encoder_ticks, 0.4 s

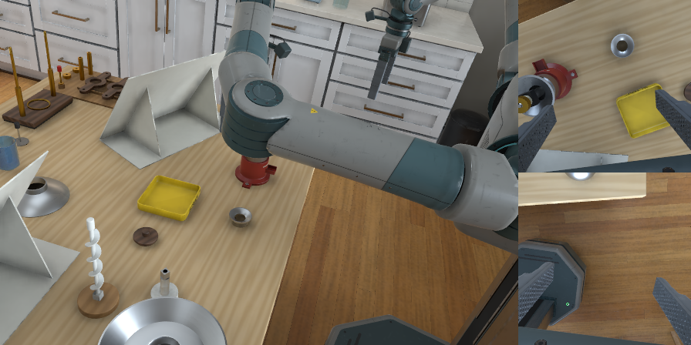R joints -19 126 19 131 115 -66 48, 420 -371 257, 0 0 -100, 0 -100 0, 128. L joints 95 22 -80 87 -86 102 -114, 648 80 263, 0 0 -100, 0 100 0, 128. Torso joints 652. Base. Camera 246 930 791, 29 -76 -59, -88 -45 14
1836,3482,2261,3541,3353,1300,2592,128,3133,2296,1137,3033,1073,3210,747,128,652,0,0,2048

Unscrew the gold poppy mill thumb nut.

1840,3486,2264,3548,3355,1301,2600,128,3134,2304,1139,3043,1074,3210,750,128,652,29,-41,2048
